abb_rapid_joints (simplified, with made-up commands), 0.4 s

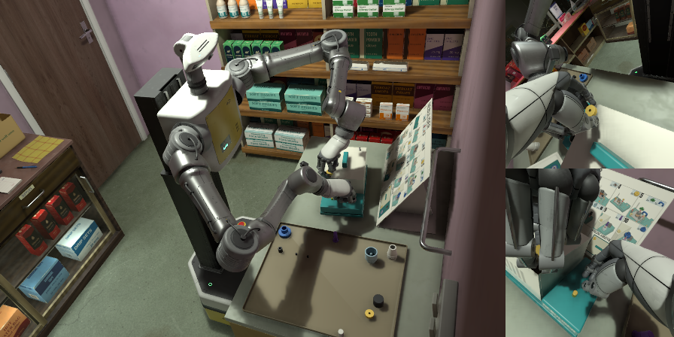R joints 56 52 -80 127 22 -54 88, 549 -33 63, -2 30 -95, 93 36 10, 6, tips 17 40 134, 25 61 135, 7 62 135, -11 44 72. L joints 85 51 -82 116 119 -53 -51, 491 36 126, 0 1 -100, 52 85 1, 22, tips 16 -33 134, 26 -70 135, 7 -72 135, -11 -44 66. Torso joints 665. Base. Camera 832 -1060 1168, -39 65 -65, 91 37 -18
T_ROB_R: MoveAbsJ [56.3,52.1,-80.2,127.3,22.1,-54.5,87.8], v10, fine, tool0;
T_ROB_R: g_MoveTo 5.6;
T_ROB_R: Set_thumb [16.8,39.6,134.0];
T_ROB_R: Set_index [25.2,61.1,135.5];
T_ROB_R: Set_middle [6.6,61.6,135.3];
T_ROB_R: Set_ring [-10.9,43.9,71.7];
T_ROB_L: MoveAbsJ [84.9,51.1,-82.3,116.1,119.2,-53.4,-51.4], v10, fine, tool0;
T_ROB_L: g_MoveTo 21.9;
T_ROB_L: Set_thumb [15.6,-32.5,133.6];
T_ROB_L: Set_index [25.5,-69.7,134.6];
T_ROB_L: Set_middle [6.5,-71.6,134.7];
T_ROB_L: Set_ring [-11.0,-43.7,65.6];
Set_torso [665.0];
Set_base [0.0,0.0,0.0];

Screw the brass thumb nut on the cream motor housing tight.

T_ROB_R: MoveAbsJ [55.6,51.5,-80.7,125.8,22.4,-53.6,87.6], v20, fine, tool0;
T_ROB_R: g_MoveTo 13.4;
T_ROB_R: Set_thumb [16.4,39.9,133.9];
T_ROB_R: Set_index [25.2,61.3,135.5];
T_ROB_R: Set_middle [7.6,76.6,142.3];
T_ROB_R: Set_ring [-10.9,43.9,71.8];
T_ROB_L: MoveAbsJ [86.6,55.3,-87.8,123.3,107.7,-40.1,-29.9], v80, fine, tool0;
T_ROB_L: g_MoveTo 19.1;
T_ROB_L: Set_thumb [15.6,-34.5,133.3];
T_ROB_L: Set_index [25.5,-69.8,134.4];
T_ROB_L: Set_middle [6.6,-70.5,134.7];
T_ROB_L: Set_ring [-11.0,-43.7,71.4];
Set_base [0.0,0.1,0.0];
